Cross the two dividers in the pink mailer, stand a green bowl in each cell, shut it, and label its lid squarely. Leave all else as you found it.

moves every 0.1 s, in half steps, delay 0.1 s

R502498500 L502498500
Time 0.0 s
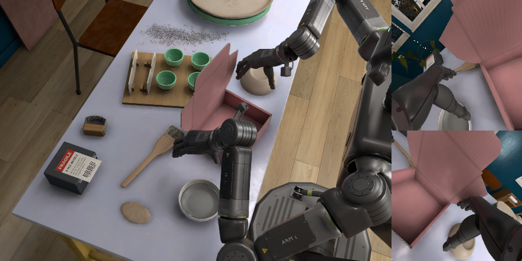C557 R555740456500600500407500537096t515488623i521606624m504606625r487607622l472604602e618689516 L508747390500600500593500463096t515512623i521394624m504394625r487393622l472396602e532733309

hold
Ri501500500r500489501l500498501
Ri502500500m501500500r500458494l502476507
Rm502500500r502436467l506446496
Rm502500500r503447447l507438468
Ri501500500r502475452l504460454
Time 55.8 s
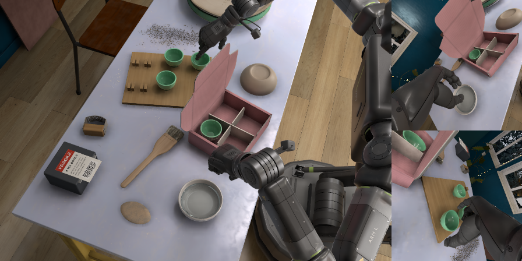C557 R516750498486597521418500443060t515496624i515597625m506544574r490540566l479539560e609692540 L527728366500600500558500419020t515471625i524436625m507436626r490460566l479461559e581714290

R486514504
hold
hold
hold
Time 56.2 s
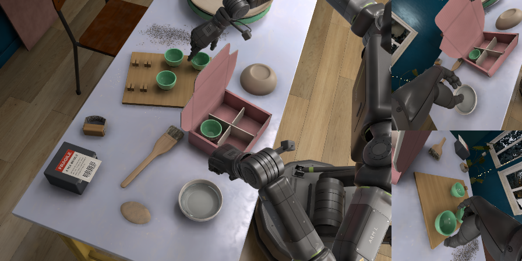C557 R511753499485597521418500442060t515496624i515597625m506544574r490540566l479539560e605694539 L527728366500600500558500419020t515471625i524436625m507436626r490460566l479461559e581714290

R502498500
hold
R502498498
hold
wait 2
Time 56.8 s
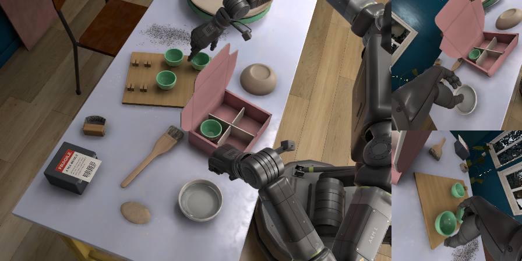C557 R511753498485597521418500442060t515496624i515597625m506544574r490540566l479539560e605694538 L527728366500600500558500419020t515471625i524436625m507436626r490460566l479461559e581714290

R502502502
R502508500
R502518500
R502524500e498504498
R502528502
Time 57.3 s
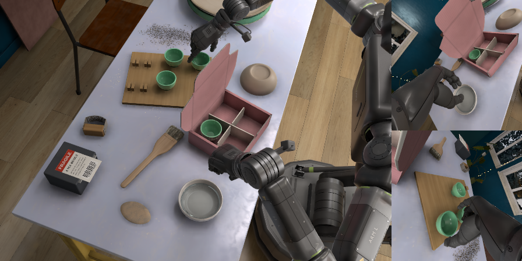C557 R511755498485597521418500442060t515496624i515597625m506544574r490540566l479539560e605695538 L527728366500600500558500419020t515471625i524436625m507436626r490460566l479461559e581714290

R502526500t500503500i500497500
R502522500t500509500i500491500
R500512500t500513500i500488500
R502506500t500512500i500488500
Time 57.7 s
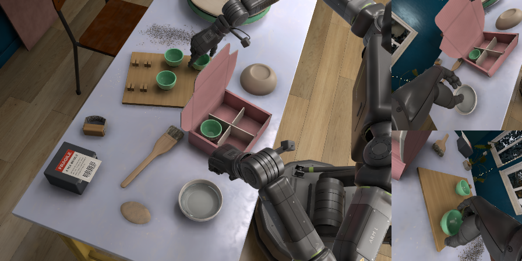C557 R511761498485597521418500442055t515499624i515594625m506544574r490540566l479539560e604696538 L527728366500600500558500419020t515471625i524436625m507436626r490460566l479461559e581714290

Rt500504500i500496500
Rt501508500i501492500m500500498r500500498l500500498
Rt501513500i501486500m500500497r500500497
Rt501514500i501485500m500500497l501500497
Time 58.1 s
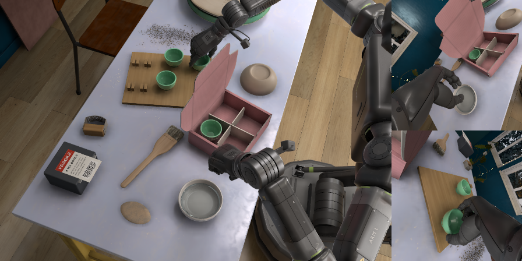C557 R511762498485597521418500442045t515506624i515587625m506544573r490540565l479539559e604697538 L527728366500600500558500419020t515471625i524436625m507436626r490460566l479461559e581714290

Rt500516499i501484499m500500497r500500497l501501497
Rm500500497r500500497
Rm500500497l500500498
Rt501516499m500500497r500500497l500500498
hold
Rm500500497r500501497l500501498
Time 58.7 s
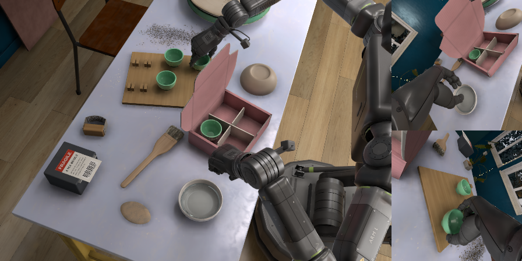C557 R511762498485597521418500442044t515506624i515586625m506544567r491540559l479540554e604697538 L527728366500600500558500419020t515471625i524436625m507436626r490460566l479461559e581714290

R502490500
R502480500m500500497l500501498
R506460499m500501498r499501499l500501498
R514444496500502500500
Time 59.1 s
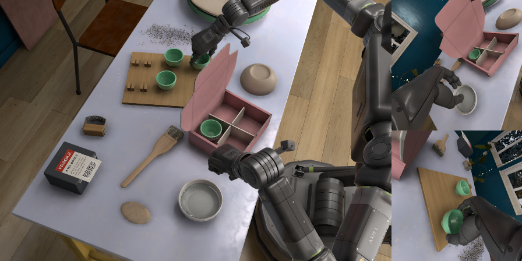C557 R511760498485597521418500442044t515506624i515586625m506544564r491541557l478541552e605696538 L527728366500600500558500419020t515471625i524436625m507436626r490460566l479461559e581714290

R535440490
R558450483500504500500m500501499r500501499e536474518
R582466476500506500500e551480524
R599478470500508500500e557492526
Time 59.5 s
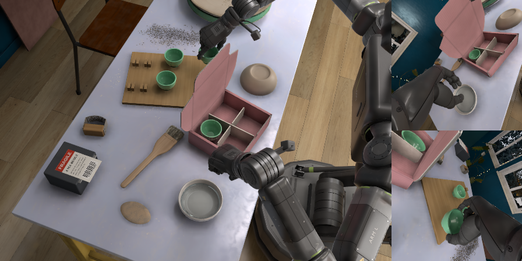C557 R522748495486597522417500445044t515506624i515586625m506545563r490542556l478542551e613691542 L527728366500600500558500419020t515471625i524436625m507436626r490460566l479461559e581714289

R605484468498508500500e559498523
R604484462498508498500e552494518
R595482451500506498500
R583482438500506498500 L502498500
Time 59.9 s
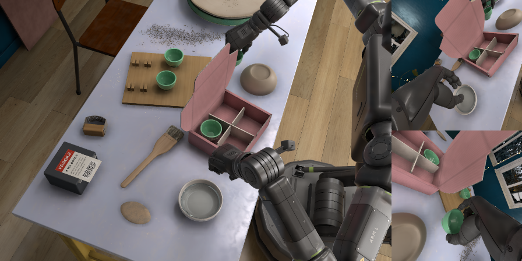C557 R541746488487597522414499449044t515506624i515586625m506545563r490542556l478542551e622690546 L527728366500600500558500419020t515471625i524436625m507436626r490460566l479461559e581714290

R561486420500508498500
R538486407500508498500
R512488396500508498500e396476454
R494492392500510498500e377472430
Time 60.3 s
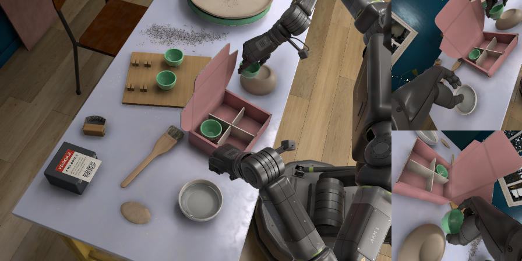C557 R553743471488597522411500454044t515506624i515586625m506545563r490542556l478542551e617688544 L527728366500600500558500419020t515471625i524436625m507436626r490460566l479461559e581713290

R481494389500510498500e375476414
R475494390500510500500e384482403
R473496392500510500500e397486397
R472498395500510500500e411490390
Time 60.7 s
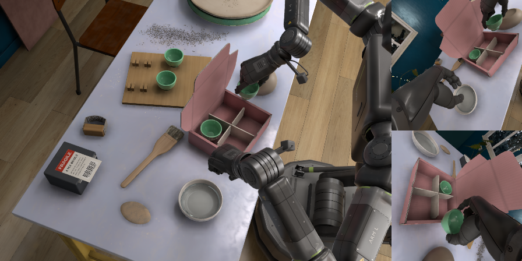C557 R548742447491597523408501461044t515506624i515586625m506545563r490542556l478542551e591683526 L527728366500600500558500419020t515471625i524436625m507436626r490460566l479461559e581714290

R470498395500512502500
R472500395500512502500
R474502398500510502500
R477506408500510502500e460506396
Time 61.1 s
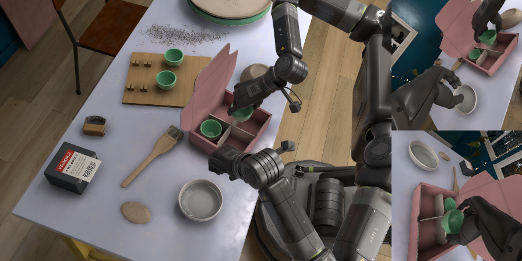C557 R541743425493597525405501469044t515506624i515586625m506545563r490542556l478542551e574683502 L527728365500600500558500419020t515471625i524436625m507436626r490460566l479461559e581713290

R482514430500508502500e474504416
R489522455500506502500
R495524478
R502520496
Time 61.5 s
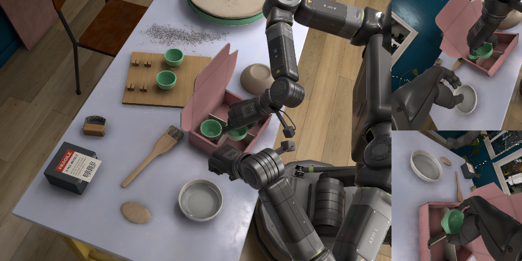C557 R538747411494596526403501474044t515506624i515586625m506545563r490542556l478542551e568684485 L527728365500600500558500419020t515471625i524436625m507436626r490460566l479461559e581713290

R500508502
hold
R502498502
hold
hold
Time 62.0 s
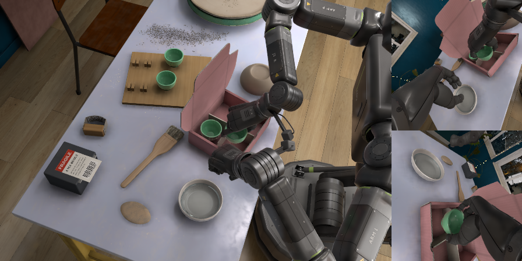C557 R537749411493596525403500474044t515506624i515586625m506545563r490542556l478542551e567686483 L527728365500600500558500419020t515471625i524436625m507436626r490460566l479461559e581714290

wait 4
R502502502
R502508502
R504520502
R504530502
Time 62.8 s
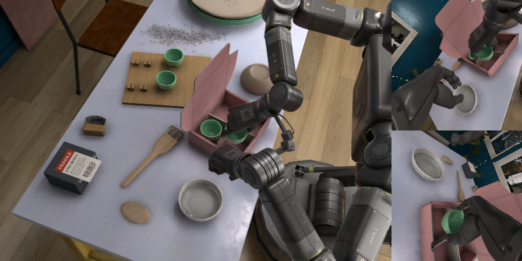C557 R538750411493596525403500474044t515506624i515586625m506545563r490542556l478542551e567688483 L527728365500600500558500419020t515471625i524436625m507436626r490460566l479461559e581713290

R504538502498500500500
R502542502
R502540502
R502534502t501512500i500488500r500501500
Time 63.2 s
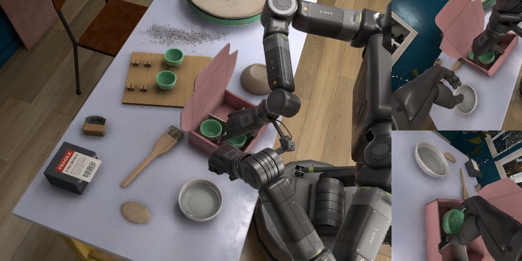C557 R538759411494597525403500474044t515506624i515586625m506545563r490542556l478542551e567694483 L527728365500600500558500419020t515471625i524436625m507436626r490460566l479461559e581714290

R502522500t500504500i500496500e497508492
R502514500t500499500i500501500r500499500
Rt500499500r500499500
R502500502t500498500i500502500
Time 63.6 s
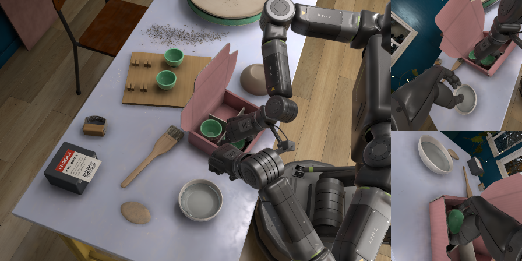C557 R538764411494597525403500474046t516505624i515587625m506545563r490543556l478542551e566695482 L527728365500600500558500419020t515471625i524436625m507436626r490460566l479461559e581714290

Rt500498500i500502500
Rt500495500i500505500m500499502r500500501l500499501
Rt499497500m500499505r500498503l501498503
Rm500499506r500499506l501498505
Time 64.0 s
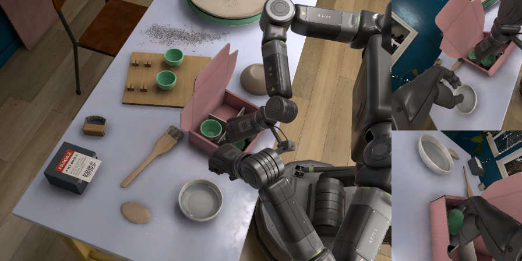C557 R538764411493597525403500474053t515501624i515592625m506545564r490541557l478541552e566695482 L527728365500600500558500419020t515471625i524436625m507436626r490460566l479461559e581714290

Rm500500506
Ri500499500m500500506r500500503
R502496502m500499505r500500502l500500502
R502490502m500499504r500500502
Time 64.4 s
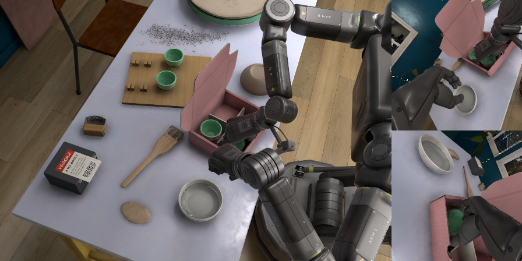C557 R538764411494597525403500474052t514501624i515592625m506544572r490540562l479539556e566695482 L527728365500600500558500419020t515471625i524436625m507436626r490460566l479461559e581714290

R502480502l500500502
R502466502r500500502l500500502
R502452504t500498500i500502500r500500502
R508446517500498500500t500495500i500505500
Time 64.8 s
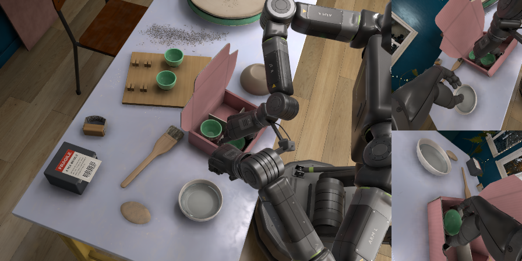C557 R538760411493597525403500474052t514501624i515592625m506543574r490540565l479539558e567693483 L527728365500600500558500419020t515471625i524436625m507436626r490460566l479461559e581714290

R518448536500496500500
R530462565498492498500t501497500e524468570
R538478586498490496500
R544486602498488496500
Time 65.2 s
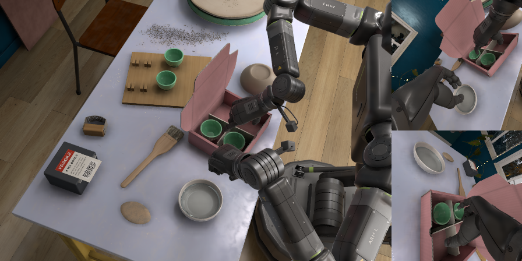C557 R542750421493597524405500470059t515496624i515597625m506543574r490540566l478539559e569687492 L527728365500600500558500419020t515471625i524436625m507436626r490460566l479461559e581714290

R544492606498488496500
R540490606498488496500e574496614
R538490606498486496500e592492614
R535488607497486494500
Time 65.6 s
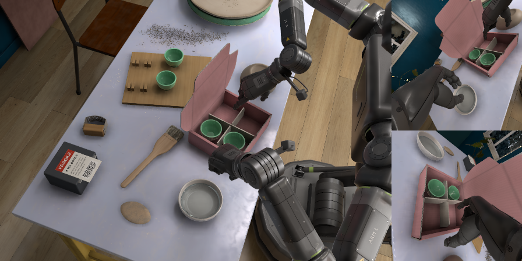C557 R551749443493598521408502461059t515496624i515597625m506543574r490540566l478539559e582686517 L527728366500600500558500419020t515471625i524436625m507436626r490460566l479461559e581714290

R531486609497486494500
R523488610495486494500
R511484611495486494500
R490480608495484493500
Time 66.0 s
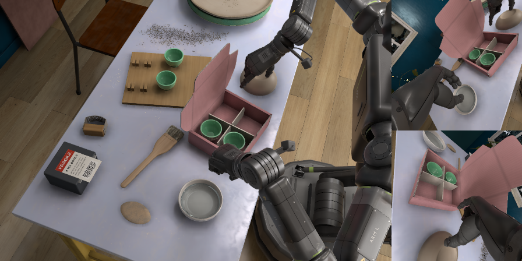C557 R556746465495598517413504452059t515496624i515597625m506543574r490540566l478539559e608687539 L527728366500600500558500419020t515471625i524436625m507436626r490460566l479461559e581713289

R472478602495484493500
R445478581495484494500e533496510
R423480561496486496500e489488495
R403486535498488498500
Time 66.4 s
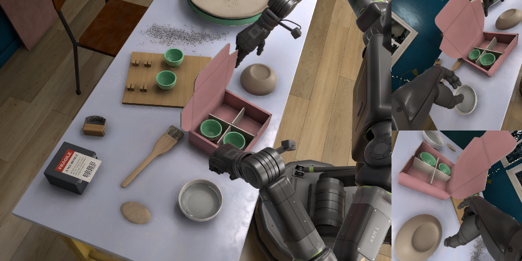C557 R548742485497599513419505442059t515496624i515597625m506543574r490540566l478539559e626688547 L527728366500600500558500419020t515471625i524436625m507436626r490460566l479461559e581714290

R395492514500488500500
R393498496500490502500
R391500484500492504500
R395506476503494506500e412502450
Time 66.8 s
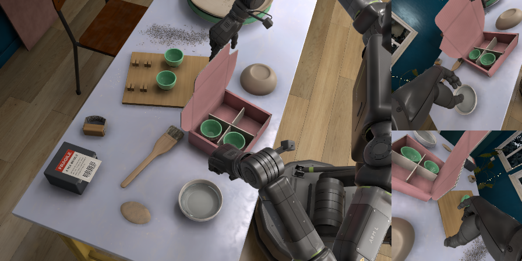C557 R526741487497599511423505436059t515496624i515597625m506543574r490540566l478539559e612687541 L527728366500600500558500419020t515471625i524436625m507436626r490460566l479461559e581714290

R394510470505494509500e417504445
R398514468505494509500e418510439
R397516466505494511500
R399522465507494511500
